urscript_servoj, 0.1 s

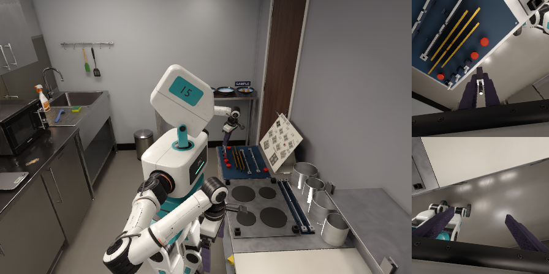R joints 113 74 -81 120 -67 113 -128, 329 -330 311, 0 0 -100, 0 -100 0, 128. L joints 77 129 -81 114 -91 99 -30, 93 612 175, -26 8 -96, -25 -97 -1, 15. Torso joints 402. Base. Camera 506 -867 1046, -31 82 -47, 94 35 -1
servoj([1.9784, 1.2889, -1.4193, 2.1016, -1.1739, 1.9687, -2.2384]) # right
rq_move(0) # right
servoj([1.3432, 2.2508, -1.4141, 1.9824, -1.5956, 1.7261, -0.5238]) # left
rq_move(225) # left
set_torso([0.402])
set_base([0.000, 0.000, 0.0000])

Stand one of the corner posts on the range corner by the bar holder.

servoj([1.9812, 1.2872, -1.4176, 2.0979, -1.1713, 1.9719, -2.2387]) # right
servoj([1.2524, 2.2261, -1.3487, 2.0998, -1.4852, 1.7074, -0.2234]) # left
rq_move(254) # left
set_torso([0.400])
set_base([0.000, 0.000, 0.0001])
